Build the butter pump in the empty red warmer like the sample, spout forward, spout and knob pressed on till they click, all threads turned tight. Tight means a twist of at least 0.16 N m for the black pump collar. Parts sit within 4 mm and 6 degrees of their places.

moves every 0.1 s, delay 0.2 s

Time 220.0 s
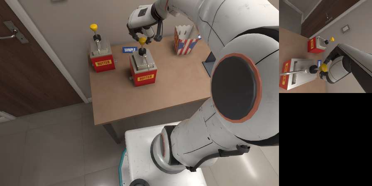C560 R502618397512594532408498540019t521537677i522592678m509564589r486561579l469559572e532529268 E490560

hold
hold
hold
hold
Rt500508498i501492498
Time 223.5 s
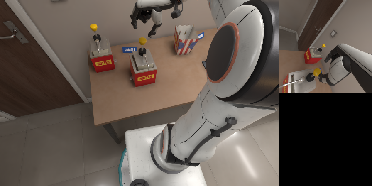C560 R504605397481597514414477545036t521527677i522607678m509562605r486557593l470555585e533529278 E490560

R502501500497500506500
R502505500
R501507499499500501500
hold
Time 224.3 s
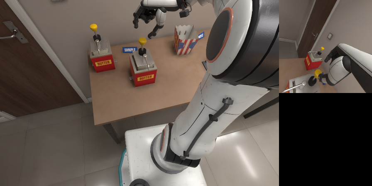C560 R504605398467594507418468547036t521527677i522607678m509562605r486557593l470555585e535530284 E490560

Rt565548484i504557489m497527556r499503535l500498513
Rt568575460i512577471m496597568r493552574l491522552
Rt533587441i513568461m498640526r489628552l477579558
Rt491573446i511535474m501620477r491633506l472610521
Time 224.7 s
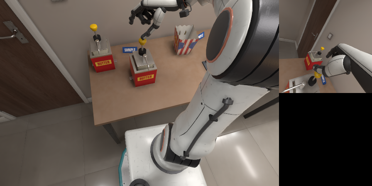C560 R504605398467594507418468547032t561546675i522636677m508564631r486555605l470554589e535530284 E490560

Rt479542468i506514486r497580474l479586483
Rt486515489i502501499m501509493l495537478
Rt497495505i493476522m499472521r501496503l500510491
Rt495474516i486432542m499407529r503449524l504483512
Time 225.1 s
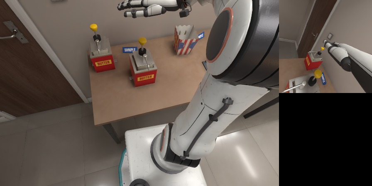C560 R504605398467594507418468547043t584645606i538703639m506716648r475697647l441666629e535530284 E490560

Rt482454518i488390535m501366483r507384505l513428521
Rt465442506i495402513m503391440r509379452l523393483
Rt459445495i501444498m503451433r507426430l520417447
Rt470465490i501482497m502490465r503479453l517467448
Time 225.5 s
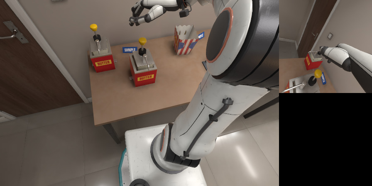C560 R504605398467594507418468547000t573619623i523631681m505611673r479631671l447638644e535530284 E490560

Rt486487493l505495477
Rt496497497i500497499r500499491l501499492
R500501499t498497498i500495498r500501493l500500494
R500503499i500495498l500501496
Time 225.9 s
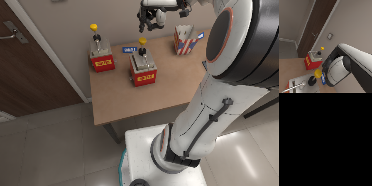C560 R504605398467594507418468547000t533566616i524574679m509562606r486556600l468554590e535530284 E490560

R500504499t498498499
R500505499i500502501
R500505499i500502501
R500505499
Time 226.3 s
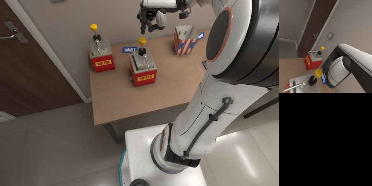C560 R504607398467594507418468547000t531562614i525565676m509562606r486557594l468555585e535530284 E490560

R500505499t500501500
R501505499
R501504499
R500504499
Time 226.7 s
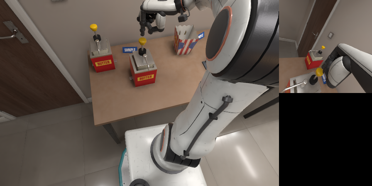C560 R504610397467594507418468547000t530563614i525567677m509562606r486557594l468555585e535530285 E490560

R500505499
R501505500
R501505500
R500505499
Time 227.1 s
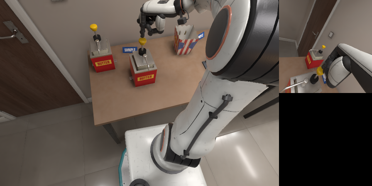C560 R504612397467594507418468547000t530563614i525568677m509562606r486557594l468555585e535530286 E490560

R500505499
R500505499
R500504499
R501506499
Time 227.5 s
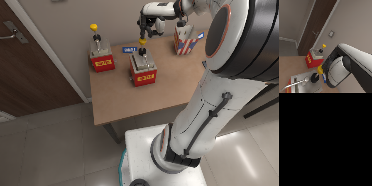C560 R504614398467594507418468547000t530563614i525568677m509562606r486557594l468555585e535531287 E490560

R501508499
R501510499i500499500
R500512499i500498499
R500514499i500497499
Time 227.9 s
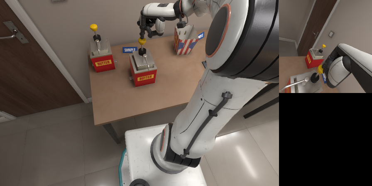C560 R504615398466594508418467547000t530563614i524570678m509562606r486557594l468555585e535531287 E490560

R501515499
R501518499i499500500
R501520499i500497499
R500521499
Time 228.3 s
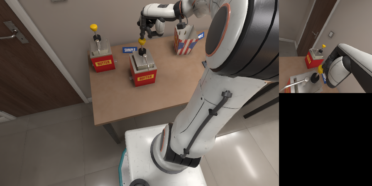C560 R504615398465593508419466547000t530563614i524570677m509562606r486557594l468555585e535531288 E490560

hold
R500500500499500498500
Ri500496499
Ri500498499
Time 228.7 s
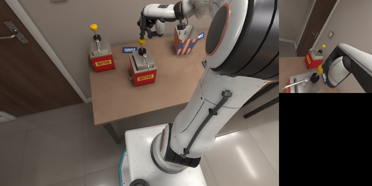C560 R504615398465593508419465547000t530563614i524569677m509562606r486557594l468555585e535531288 E490560

Ri500499500
hold
hold
R500495498499500499500i500498499
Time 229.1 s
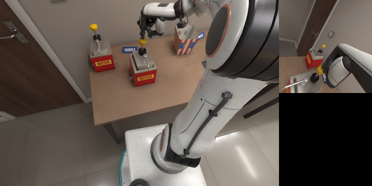C560 R504614398466594508419466547000t530563614i525567677m509562606r486557594l468555585e535531287 E490560

R500487498
R500482499i500501500
R500484499i500501501
R500490499
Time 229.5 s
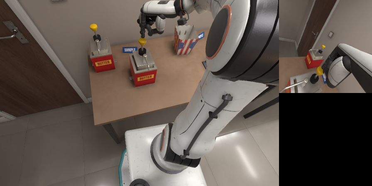C560 R504611398467594507418468548000t530563614i525565676m509562606r486557594l468555585e535530286 E490560

hold
Ri500501500
hold
Ri499502501
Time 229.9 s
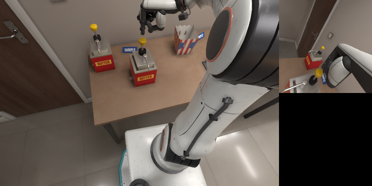C560 R504608398467594507418468548000t530563614i525567676m509562606r486557594l468555585e535530285 E490560

Rt499500511i499512504m499500506
Rt497490540i500535507m498506530
Rt494457559i503557504m498537560l501500500
Rt493426545i507562497m500572560
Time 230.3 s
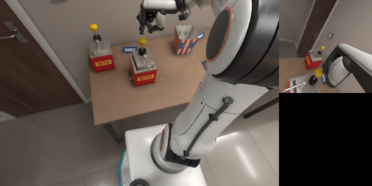C560 R504608398467594507418468548000t530563622i524576679m508561611r486557594l468555585e535530285 E490560

Rt495436518i507542494m502569535l501500500
Rt498470499i506519495m502541508l501500500
Rt499489497i504507498m501521500
Ri502503499
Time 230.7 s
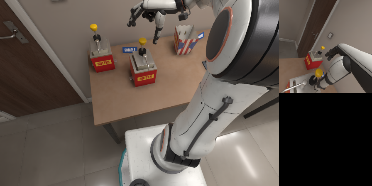C560 R504608398467594507418468548128t522490677i531645678m508634679r486557594l469555585e535530285 E490560

hold
hold
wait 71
R500501496500502499500t500507502i500495501m500498500
R500502494500504499500t500513502i500489501m500493500
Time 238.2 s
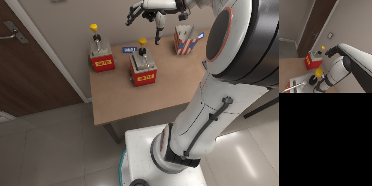C560 R504608398467594507418468548136t521484675i534649677m509649678r486557594l470555585e535530285 E490560

R500499494500506499500t500516501i500486501m500489500
R500495497500508498500t500511500i500488500m500489500
R499492498500509497500t500509500i500489500m500489500
R499492498500510497500t500511500i500489500m500489500
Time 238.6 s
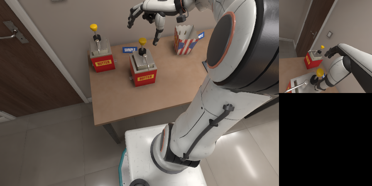C560 R504608396468594509421469552121t521497677i534637678m509641678r486557594l470555585e534530280 E490560

R501492498500511498500t500512500i500489500m500488500
R502492498499511498500t500510500i500489500m500488500
R503493498499512497500t500509500i500489500m500488500
R504494497499513497500t500509500i500488500m500488500
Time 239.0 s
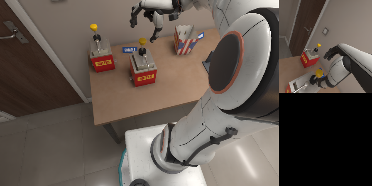C560 R504606396473596512427472563096t521509677i534623678m509628678r486557594l470555585e532529272 E490560

R504494496499514497500t500509500i500488500m500488500
R505495496499514497500t500509500i500494500m500488500
R506496496499515497500t500509500i500494500m500494500
R506496496499514498500t500503500i500497500m500494500
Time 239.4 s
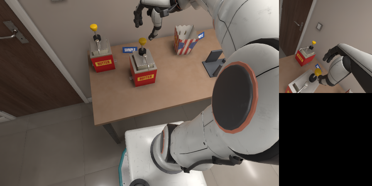C560 R506603395480597514442476578064t521522677i534606678m509610678r486557594l470555585e531529262 E490560

R505497496499513498500t500504500
R505498496498513498500t500502499i500498499m500497499l501500499
R505499496498513498500t501507499i500496499m500496499r500500497l501501497
R505499497498512498500t500501500i500501500m501500500r500499500l501500500
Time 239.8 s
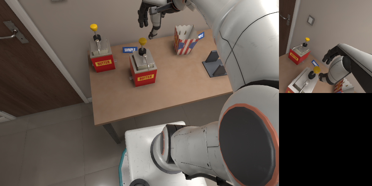C560 R509601394486598516460479589050t521530677i533601678m509601678r486557594l470555585e531530254 E490560

R504499497499512498500i500502500m500501500r500500501l500500501
R504500497499512498500
R504501497498512499500m500501500
R504501497498512499500
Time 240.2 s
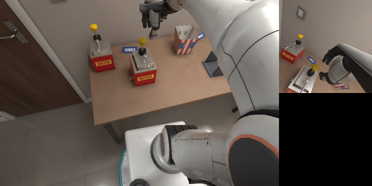C560 R511601392490598516475482595044t522534676i533600678m509599678r486557593l470555584e532531249 E490560

R504502497498512499500
R503502497498513499500
R503503497498515499500
R503503497497516499500
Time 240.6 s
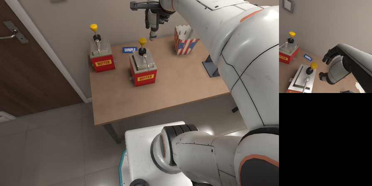C560 R513602391495599515495485599047t521532677i534601678m509600678r486557594l470556585e534532247 E490560

R503505497497518499500
R502506497497520499500
R501508497497522499500
R500510497497523499500
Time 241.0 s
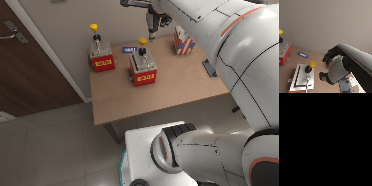C560 R514603390498599512520489597047t521532677i533601678m509601678r486557594l470556585e537532248 E490560

R499511496496523500500
R497512496496523500500
R494515495496523500500
R492517495497523501500
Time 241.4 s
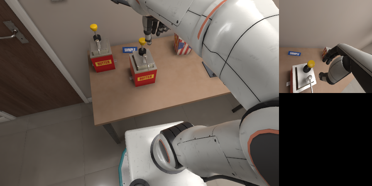C560 R514607388501600509547491588047t521532677i533601678m509601678r486557594l470556585e537530256 E490560

R491518495497523501500
R490518495496523501500
R490518496497520501500
R490519496497518501500
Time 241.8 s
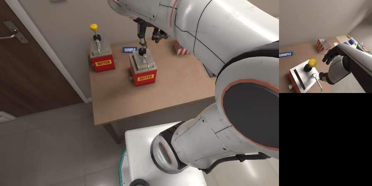C560 R511614386502600505578496562047t521532677i533601678m509601678r486557594l470556585e533529268 E490560

R493517496498513501500
R495514497498508501500
R497511498499505501500
R499509499
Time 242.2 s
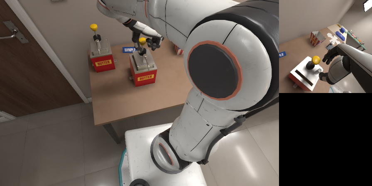C560 R507622384501600501592498540047t521532677i533601678m509601678r486557594l470556585e527529279 E490560

hold
hold
hold
hold
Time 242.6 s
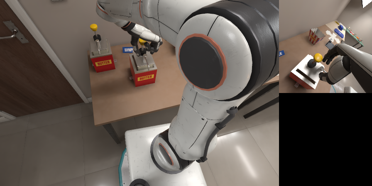C560 R506626384501600501594499535047t521532677i533601678m509601678r486557594l470556585e525530282 E490560

R501505499t500503500i500499500m500498500
R501510499500499501500t500506500i500497500m500496500
R501511499m500495500
R501509499t500505500i500497500m500496500
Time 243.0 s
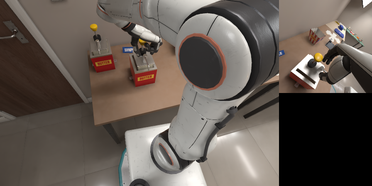C560 R506627384501600500593499536044t521534677i533600678m509599678r486557594l470556585e525530282 E490560

R501509499i500497500m500496500
R501510499i500497500
R501510499i500497500
R501508499t500502499i500501500
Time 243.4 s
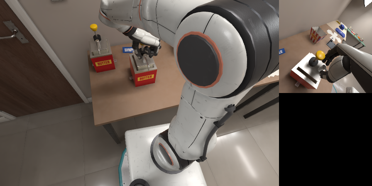C560 R506632384500600500593500536034t522540677i533596678m509594678r486557594l470556585e525530283 E490560

R500504500t500508498i500498500m500497499r500500498l501500498
Rt500499500i500501500m500501500r500499500l501500500
R501499499t500504500i500498500m500498500r500500499l500500499
Rt500498501m500499501r500500501l500500501
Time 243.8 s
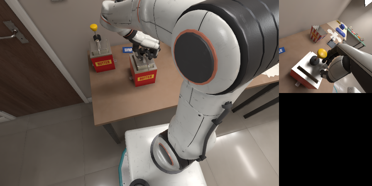C560 R506635384500600500593500536029t522543676i533595678m509592677r486557593l470556584e524530284 E490560

Rt500502501i500497501m500496501
Rt500503500i500497500m500495500
Rt500504500i500495500m500494500
Rt500504500i500495500m500494500
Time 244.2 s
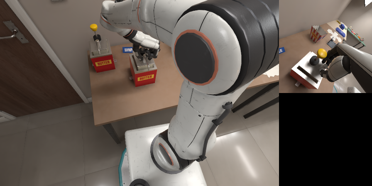C560 R506635384500600500593500536025t522544677i534592678m509589678r486557594l470555585e524530284 E490560

Rt500504500i500496500m500495500
Rt500499500i500495500m500494500
Ri500495500m500499500
Ri500495500m500500499
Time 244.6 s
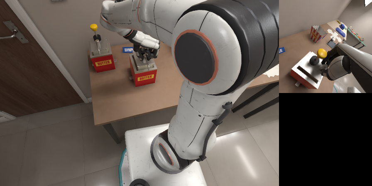C560 R506635384500600500593500536015t522548677i534586678m509583679r486557594l470555585e524530284 E490560

Rt500506499i500498499m500496498
Rt501517495i499493497m499490496r500501497l501501497
Rt502523493i498490496m499487495r500500496l501501496
Rr500500496
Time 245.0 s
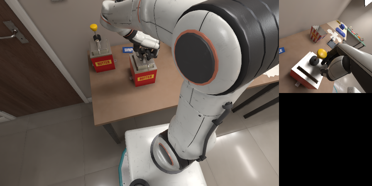C560 R506635384500600500593500536014t522548677i534583678m509582678r486557594l470556585e524530284 E490560

Rr500500496l501501496
Rt502524492i498489496m499487494r500500496
Rt503527490i497487495m499486493r500501496l500501497
Rt503529489i497486495m499485493r500501496l500501497
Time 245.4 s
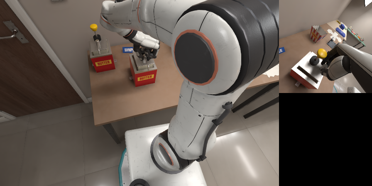C560 R506635384500600500593500536011t522549676i534583678m509580678r486557589l470557580e524530284 E490560

Rr500501496l500501497
Rr500501496l500501497
Rr499501497l500501497
hold
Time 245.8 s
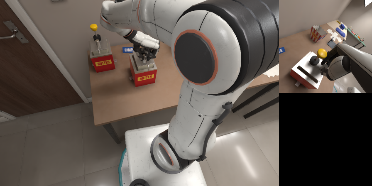C560 R506635384500600500593500537010t521550676i534582678m508580678r486558583l470558575e524530284 E490560

Rr499502498
R501499499500499500500
R500499499500497500500
R500499498500496500500
R500499498500497501500
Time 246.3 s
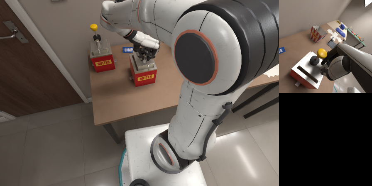C560 R506635384500600500593500537010t522550676i534582678m508580678r485560580l469559573e524530283 E490560

Rt501522492i498489496m500488494r500501499l500500499
Rt501520493i498490497m500489495
hold
Rt500520493
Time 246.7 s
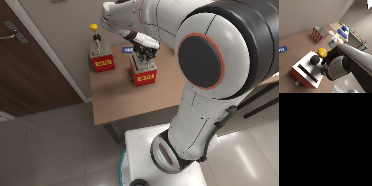C560 R506635383500600500591500541010t522550676i534583678m509580678r486560580l469559572e525530282 E490560

Rt500515495i498493497m499492496
Rt500505499i499497499m500497499
Rt500499500i500501500m500501500
Rt500499500i500501500m500501500
R501499499t500499500i500502500m500502500
R501493499500499500500t500498500i500502500m500502500
R501485499t500495500i500505500m500507500r500499502l500499502
R501476497t499493500i500506500m500509500l502496504
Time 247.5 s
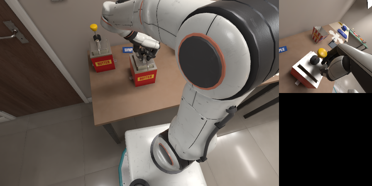C560 R506635383500600500591500541015t523547677i534585678m509582678r486561579l468559572e525530282 E490560

R502472492500501500500t499496500i500504500r500497509l501499506
R504468484r500498506l502497506
R506465476l501499508
R508464472r500498505
